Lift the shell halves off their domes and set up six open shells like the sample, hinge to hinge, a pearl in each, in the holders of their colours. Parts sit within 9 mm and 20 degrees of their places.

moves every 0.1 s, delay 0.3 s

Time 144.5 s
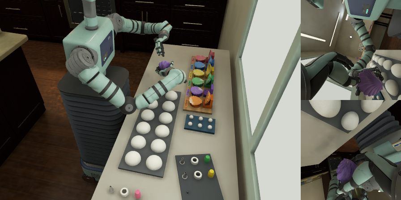C542 R518691538514495599417554515071t513493604i518578605m503576605e467702465 L512676545516570430545558568034t513484605i518437606m503437605e482682648

hold
hold
L499500499
hold
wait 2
L499502496500499500500t500493500i500506500m500505500
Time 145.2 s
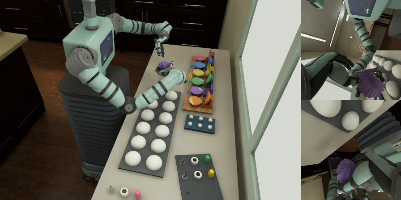C542 R518691538514494599418555515071t513493604i518578605m503576605e467702465 L512676544515570430545558568034t513484605i518437606m503437605e483683648

L500506491500498500500
L501510486500497500500i500506500
L502512484501497499500t500495500i500507500m500505500
L502509488t500496500i500506500
L500504493500499500500t500495500i500507500m500505501
L499501496t500495499i500507499m500505500
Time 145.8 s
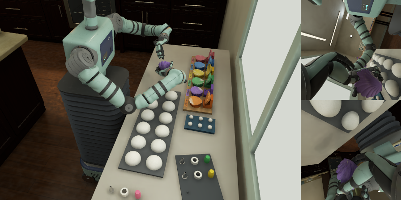C542 R518691538514494599418555515071t513493604i518578605m503576605e467702465 L513679541517570430543558569023t513478605i518443606m503442605e483685646

Lt500495500i500507500m500505500
Lt500495500i500506500m500506500
Li500502500m500505500
Lt500495500i500500499m500506500
Lt500499500m500506500
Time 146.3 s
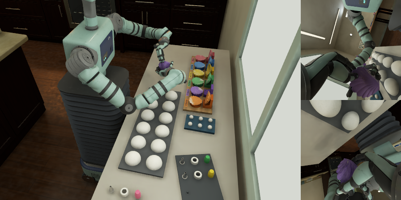C542 R518691538514494599418555515071t513493604i518578605m503576605e467702465 L513682537518570431542558570008t513471604i518452606m503449605e485687643

Lt500497499i499505499m500501499
Lt500496498i499507498
Rt500504501i499496501
Rt500501500i500499500 Li500505498
R499498498t500499500i500501500m500501500 Li500504499
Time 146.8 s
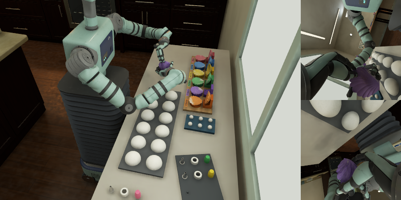C542 R518691538514494599418555515071t513493604i518578605m503576605e467702465 L514682537518570431542558570002t513468605i518453606m503455606e485687643

Rt500499500i500501500m500502500
Rt500499500i500502500m500503500
R498499498t500498500i500502500m500503500 L499499500
R497499494t500496498i500506500m500507500 L500498502500499500500
R496499486500501502500t500490494i500512497m500514498 L506495503500495499500
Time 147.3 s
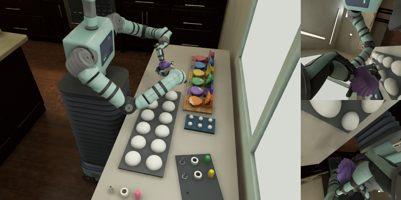C542 R518691537514494599418555515075t513491604i518580605m503577605e467702465 L514682537518570431542558570001t513468604i518454606m503454605e485687643

R495500479501504505500t500493496 L514493502501490498500
R495500477503507509500t500498498i499506498 L523491497502484496500
R494499479504508512500t501503502 L530489492503479495500
R495499482504509512500t500504502 L532489490502478495500
R496499486504509511500i500499500 L531490490502478495500e514500486
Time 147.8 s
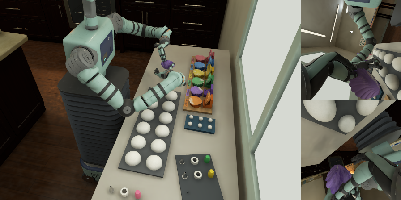C542 R517691532518495598416552518081t513482599i518591603m503590604e464703460 L517681538525570433537557573001t513468604i518455606m503454605e485685645

R496499488504509512500t499501500 L532491488502477494500e514516474
R495499488504510513500 L535492486502475494500
R495499487504511514500 L539493485502472494500
R495499487504511515500 L541495483502471493500
R495499487504511515500 L542499482503471493500
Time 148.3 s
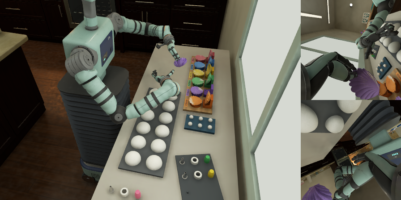C542 R515692523534493594412532534081t513486601i518592602m503592603e455709455 L534677534552570450513551585001t512468604i518455606m503454605e492682638

R495498488505512515500 L541503482503470493500
R496498490505512514500 L541509482503470493500
R496498491504511514500 L539516483503472493500
R496499492504509513500 L535528484502475494500
R497498493504508511500 L530539486502479495500
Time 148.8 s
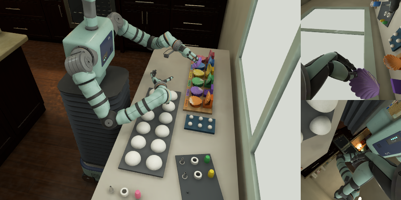C542 R514692515557500582418501557081t512487602i518592602m503592603e443714452 L561677526577563492469548582001t512468604i518455606m503454605e499694609

R498498496502506507500 L520547491502485496500
R498499499501503504500 L510550495501492497500e492507486
L503541499e494505495
L500527501500499500500e496504498
L499513501
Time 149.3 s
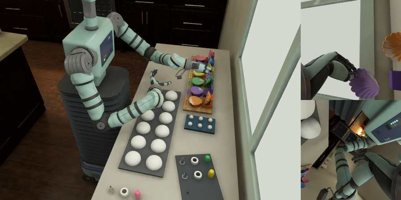C542 R513692511569508572430480569081t512487602i518592602m503592603e434718451 L578691519579556526443549566001t512468604i518455606m503454605e495699585

L499505501
Lt502495499i500503499m500502499
hold
hold
hold
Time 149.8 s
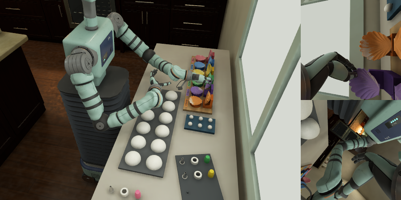C542 R513692510570509571432478570081t512487602i518592602m503592603e434718451 L580708519578554531441550563001t512468604i518455606m503454605e493701583

hold
R499498502
L499498502
hold
R499499501
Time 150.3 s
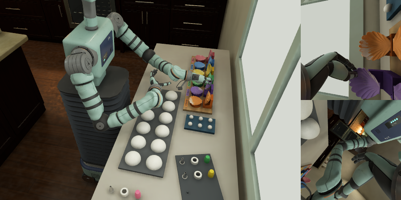C542 R513692510569509571432478570081t512487602i518592602m503592603e434718451 L580708519578554531441550564001t513468605i518455606m503454605e493701583

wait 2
L500502500498499498500
L500507500497499496500
L499511499496499495500
L499513499496499495500
L499509500
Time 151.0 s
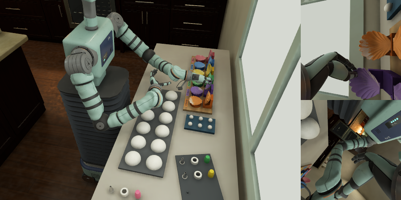C542 R513692511569509571432478569081t512487602i518592602m503592603e434718452 L580709519579554531441551562001t513468605i518455606m503454605e493702583

L499504501
hold
hold
hold
L500499501t500498499i500502499
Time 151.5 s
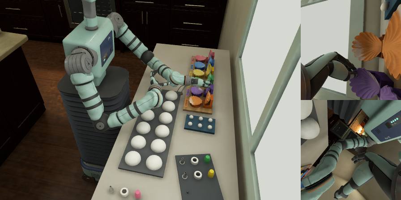C542 R513692511569509571432478569081t512487602i518592602m503592603e434718452 L581715518581550529443557559001t513468605i518455606m503454605e491703582

Lt500499500i500501500m500501500
L499499501t500501500i500499500m500499500
Lt500502500i500498500m500498500
L499499501t500503500i500498500m500497500
Lt500503500i500497500m500497500
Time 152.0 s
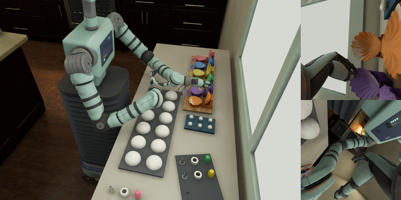C542 R513692511569509571432478569081t512487602i518592602m503592603e434718452 L581715518581550529443557559001t513468605i519455606m503454605e491703582

L495496499t500508500i500491500m500492500
L492494498t500512499i499486499m500487500
L490493498t500512499i499487499m500488500
L490492497t500508500
L493494498
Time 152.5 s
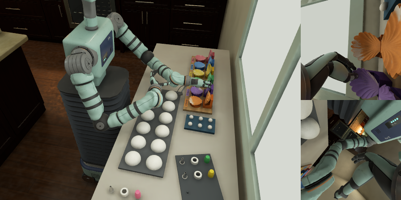C542 R513692511569509571432478569081t512487602i518592602m503592603e434718452 L580715518581550529443557559010t513473605i519450606m503449605e491704582

L495495500
R500498500 L493492499
R499497497 L490486498
R496495487 L488474499
R493492476 L487462500e502498500
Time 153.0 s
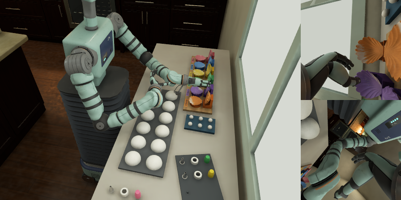C542 R513692511569509571432478569081t512487602i518592602m503592603e434718452 L576712517581550529443557559034t513484605i518437605m503437605e489705582

R491489466 L490457502e506495500
R491487462 L495457505e508492500
R493489468 L498465506e511490502
R495492478 L500475505e512489504
R497495488 L500485504e509492503
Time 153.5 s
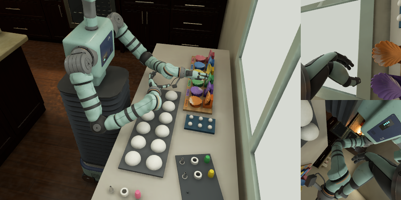C542 R510689500570509571432478570081t512487602i518592602m503592603e431715445 L571697516581550529443557559035t513484605i518437605m503437605e489705582

R498497495 L500492503
hold
R499498501
L499498501
hold
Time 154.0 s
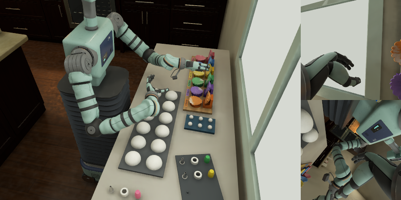C542 R508686489569509571432478569081t512487602i518592602m503592603e428712438 L570685518581550529443557559035t513484605i518437605m503437605e494701583

hold
L501500505499501501500
L507503515496503503500e499503512
L515505531492506506500e497506525
L520506552488507508500e494508541
L520509577484505509500e488510557
L512516602481499510500e478509571
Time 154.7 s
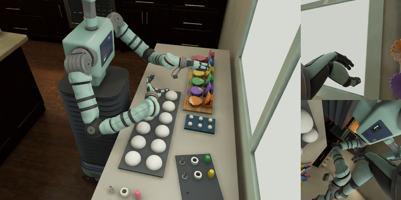C542 R508686489569509571431478569081t512487602i518592602m503592603e428712438 L572686521581553526443557559035t513484605i518437605m503437605e494701586

L497523619481492514500e467504581
L481524623483487516500e457494584
L466516616486486517500e451481582
L456503599489488516500e449466577
L453493572492495516500e455454565
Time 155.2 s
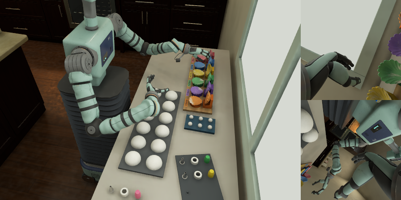C542 R508686489569509571431478569081t512487602i518592602m503592603e428712438 L579695566569573505432561542035t513484605i518437605m503437605e484706621

L460487540496504516500e469451548
L472485514499511514500e486457530
L483484501499515510500e496465518
L489482496498515507500e499472512
L492482495498513504500e501478508
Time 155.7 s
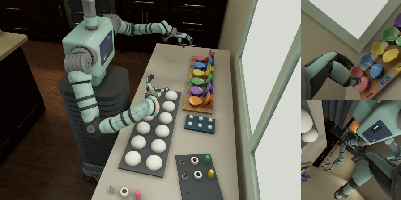C542 R508685489569509571431478569081t512487602i518592602m503592603e428712438 L557697612544590497413543523035t513484605i518437605m503437605e459686659

L493485496498510502500e501484505
L495490497499506501500e500490503
L497494499
hold
hold
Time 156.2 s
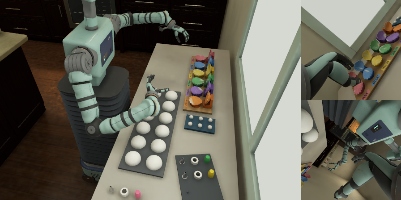C542 R508686489569509571432478570081t512487602i518592602m503592603e429712438 L551688611531594485417534544035t513484605i518437605m503437605e458672666

hold
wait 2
L498498498
hold
hold
L499499499
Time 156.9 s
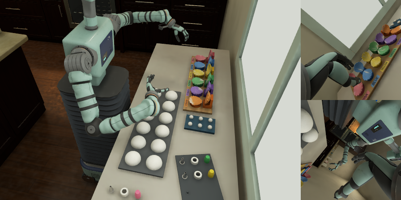C542 R508686489569509571432478570081t512487602i518592602m503592603e429712438 L550687611530594484418534545035t513484605i518437605m503437605e458671666

L499499496t500505500i500494500m500494500
L499500490500501500500t500507500i500493500m500493500
L499504474501503501500t500506500
L500507457502505501500
L500509446503506501500e534514482
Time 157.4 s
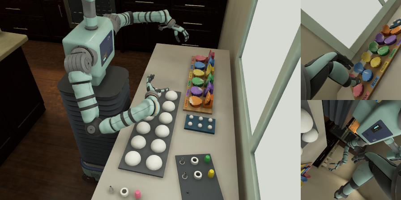C542 R508686489569509571432478570081t512487602i518592602m503592603e429712438 L550688609530594484418534546039t513486605i518434605m503434605e458671666

L500511441503506502500e539519475
L500511439503506502500e540520469
L500510438503507502500e540520463
L499511438502507502500
L499512438502507502500
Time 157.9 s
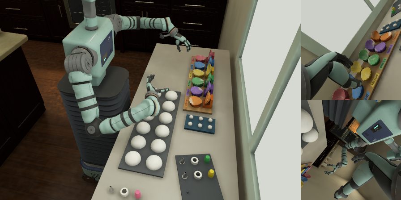C542 R508686489569509571432478570081t512487602i518592602m503592603e429712438 L550694583526596486421529555048t513491605i518430605m503430605e473676658

L500512438503507502500
L500512438503506502500
L500512438503506502500
L500513439503507501500
L500513439502507501500
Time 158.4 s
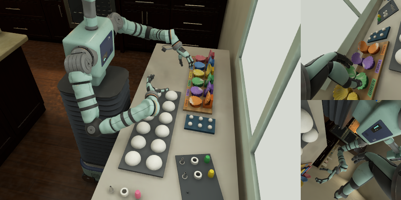C542 R508686489569509571432478570081t512487602i518592602m503592603e428712438 L551701549520597490428522566048t513491605i518430605m503430605e493685635

L500513439502507502500
L500514440502506502500
L500514440502506502500
L500514441502506502500
L499515443503506501500
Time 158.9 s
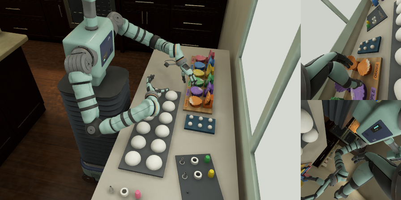C542 R508686489569509571432478570081t512487602i518592602m503592603e428712438 L551708518516598493436516575048t513491605i518430605m503430605e504688605

L499515448502506501500
L500514454501505501500
L500513466501503501500
L499512479500502500500
L499509490500502500500
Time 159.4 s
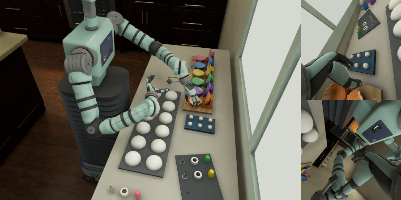C542 R508686489569509571432478570081t512487602i518592602m503592603e428712438 L551718483512599498445508583048t513491605i518430605m503430605e505682574

L499504498
L500501501
hold
hold
hold
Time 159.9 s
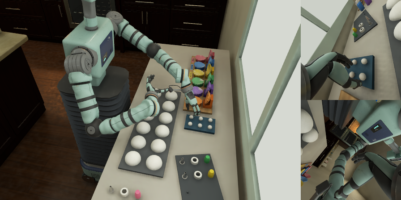C542 R508686489569509571432478569081t512487602i518592602m503592603e428712438 L551723474511599499448507585048t513491605i518430605m503430605e501678560

hold
L498498503
L499498504
hold
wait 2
Rt500505502i500497502m500495502 L498504501t500494500i500505500m500505500
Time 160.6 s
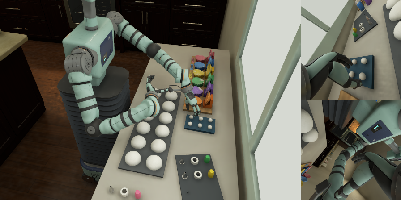C542 R508686489569509571432478569081t512487602i518592602m503592603e428712438 L551723475511599499448507585048t513491605i518430605m503430605e501679561

Rt500511503i500492503m500490502 L499511502499499500500
Rt500511503i500490503m500489502 L499516503t500494500i500505500
Rt500508501i500491501m500489500 L499519502t500495500i500505500m500505500
Ri500491500m500488500 L499514501t500496500i500504500m500505500
Rt500506500i500488500m500489500 L499507502t500496500i500504500m500505500
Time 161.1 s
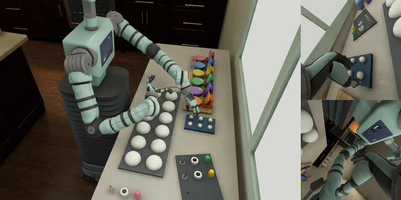C542 R508686489569509571431478569081t512491603i518589604m503588605e428712438 L551726475511599498447507585041t513487605i518434605m503434605e500680561

Rt500510500i500494500m500495500 Lt500496499i500504500m500505500
Rt500505500i500494500m500496500 Lt500495499i500504500m500505500
Rt500504500 L499498501t500496500i500504500m500505500
Rt501500500i500499500m500499500 Lt500497500i500504500m500505500
Rt500504500i500497500m500499500 Lt500497500i500504500m500505500
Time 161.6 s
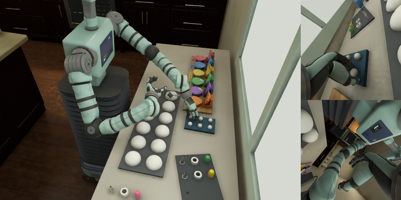C542 R508686489569509571432478569057t512502605i518573605m503572605e428712438 L551733475511599498447507585028t513481605i518440605m503441605e498682559

Rt500502500i500499500 Lt500496500i500504500m500505500
Rt500502500i500498500m500499500 L498497502t500501500i500504500m501500500e503495500
Rt500504500i500497500m500498500 L498495502t499500500i501500500m500501500e505493501
R501499501499501501500t500501500i500501500m500500499 L500486503t500496499i500501499m500502499
R504502499498503504500i500501500m500501500 L501476506
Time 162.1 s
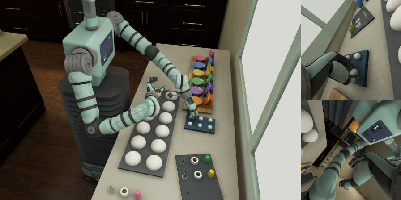C542 R508686489569509571431478569049t513508605i517569605m503570605e428712438 L551733475511599498447508585018t513477605i518446605m503447606e498681559

R512507493494506512500m500501500 L504469514t501495499i500502499
R521514487489510521500 L508465523i500502500
R527517485487512525500 L510468528
R528518484487513526500 L510474529
R529519483486513527500 L510478529t500497499
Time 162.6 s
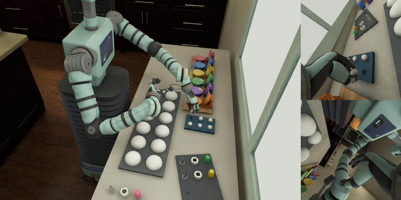C542 R512689486572523565440474575048t513509605i517569605m503570605e429710436 L553722479511599498447508585017t513476604i518446605m503448605e503678565

R529520483486513527500 L510480529
R530521484486514527500 L510482529
R530521484486514527500 L510484529
R530522484486513526500 L511485530
R530523485486513526500 L510486529
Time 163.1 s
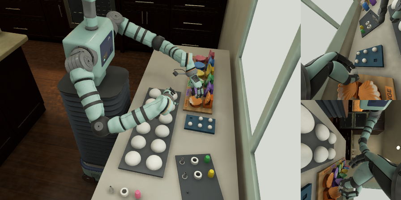C542 R529703475559571537475473593048t513509605i517569605m503570605e441696425 L559709495511599498447508585016t513476604i518447605m503448605e509676579

R529523486487512525500 L509486526e502498515
R525523488488511521500 L508488523
R517520492491508515500 L506492517
R509515496495504509500 L502495510
R503509499497502504500 L500496505
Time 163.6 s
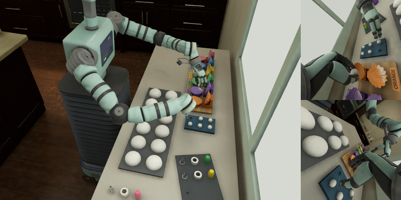C542 R543716466525596509505490599048t513509605i517569605m503570605e462680429 L565703508511599498447508585016t513476604i518447605m503448605e511674591

R499503500
hold
R499499501
hold
hold
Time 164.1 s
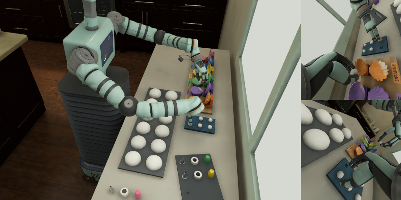C542 R548724462509600498514500599048t513509605i517569605m503570605e471677437 L567701513511599498447508585016t513476604i518447605m503448605e512674594

R498503501t500503500i500497500m500497500 Lt499497500
R498509501t500505500i500495500m500495500
R499515501501500499500t500505500i500495500m500495500
R499518502t500505500i500495500m500495500
R498513501t500504500i500495500m500495500 Li500503499m501503499
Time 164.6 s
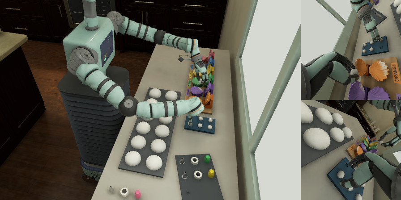C542 R548726463509600498514500599046t513510605i517568605m503568605e471677437 L567701513511599498447508585016t513476604i518447605m503448605e512674594

R498506501t500504500i500495500m500495500
R499501501t500504500i500496500m500495500
Rt500504500i500496500m500495500
Rt500505500i500496500m500495500
Rt500505500i500496500m500495500
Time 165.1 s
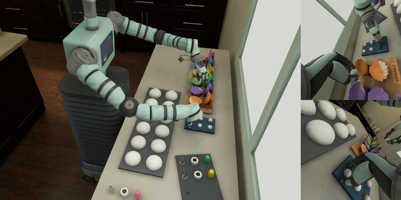C542 R548733463510599499514499599031t513516605i517560605m503560605e471681440 L567701513511599498447508585016t512476605i518448605m504448605e512674594

Rt500505500i500496500m500495500
Rt500505500i500496500m500495500 Lt500496499i499501500m500501500
R498497501t499503500i500495500m500497500
R498495501t500503499i500499499m500499499
R499488502t500505498i500499499m500499499 L499499503
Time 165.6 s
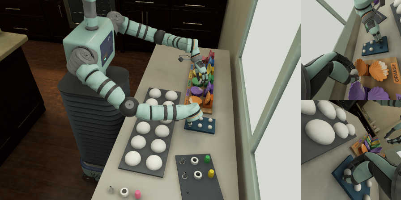C542 R548733463510599499514499599019t513523605i517555605m503553606e471681440 L567701513511599498447508585015t512476605i518448605m504449605e512674594

R500480505500502500500t500507498i500498499m500497499 L500499508501499499500
R503473513500508500500i500497500 L503502526502496498500
R506471522501513499500t500505499 L506505545502494496500
R507476528501516499500 L508506556502493495500
R508482530501517499500 L510507560503493495500
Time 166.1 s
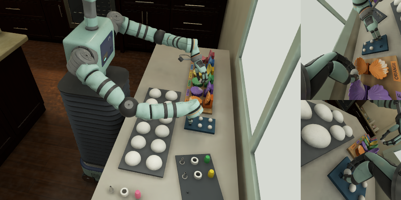C542 R549727464510599499517500599016t513524604i518554605m503552605e471679438 L568701516512599499446507584015t512476604i517447605m504448606e511674595

R508488530501518499500 L510508560504493495500
R508491529501518499500 L510509558504492495500
R508494528501517499500 L510510557504492494500
R509496528502517499500 L509511557503492494500
R509498529502518499500 L509513558503492495500
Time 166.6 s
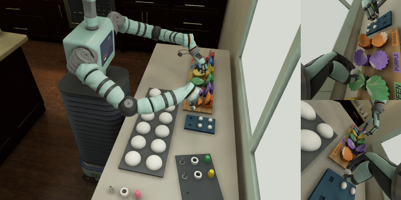C542 R554717479511599496547498588015t513524604i518553605m503552606e471677437 L574706547521598506436509576015t512476604i517447605m504448606e506677617

R508500529501518499500 L510514557504493495500
R507504528501517499500 L510517556504493495500
R507508526501516499500 L509519554503492495500
R506515522501514500500 L507524546503493495500
R505520517501511500500 L505527534502495496500
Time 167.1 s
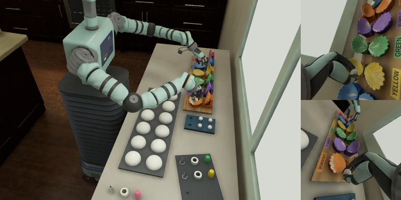C542 R560717495511599495574495567015t513524604i518553605m503552605e475677443 L580714580529594516426511567015t512476604i517447605m504448606e496679635

R502519509500506499500 L502523519
R499515503500502499500 L500516506501499499500
R499509499 L499508500
R499503499 L498502499
L498500499
